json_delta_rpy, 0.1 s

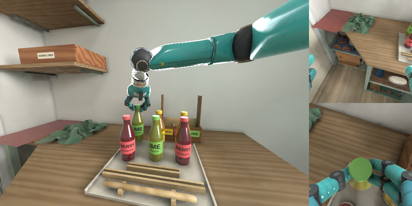R 605 -292 198, 60 -24 -77, -37 -93 0, 19, tips 0 -19 145, 12 19 147, -12 16 146. L 416 295 375, 70 -45 -56, -55 -83 -3, 126, tips 0 75 145, 12 -74 147, -12 -74 147. Base. Head -39 9. Camera 181 -58 301, 77 -61 -16, -62 -78 0

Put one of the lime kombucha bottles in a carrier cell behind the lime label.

{"right": {"position": {"x": -0.3, "y": 0.0, "z": 5.8}, "rotation": {"roll": -0.4, "pitch": 0.4, "yaw": 0.0}, "grip": 0.03}}
